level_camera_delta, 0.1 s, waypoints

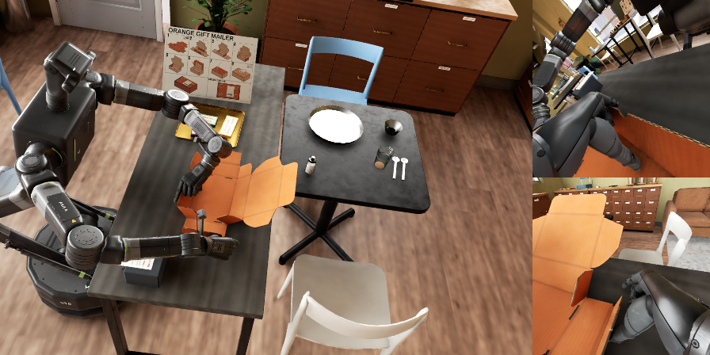R 23 1360 904, 1 78 62, 100 5 -8, 59, tips 13 -4 124, 15 96 125, 6 43 74, -10 41 66, -21 39 60. L -124 1360 1106, -12 98 -17, 69 20 70, 73, tips 15 13 123, 15 -107 123, 6 -43 74, -10 -40 66, -22 -39 59. Base. Camera 1385, 10 74 67, 99 -13 0

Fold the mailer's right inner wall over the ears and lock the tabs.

R505493506505501512499t502501501i500499500m500500500r500500499l500500500 L500511502498500503499t500498501i500499500m500500501r500500499l500500500 B500500500
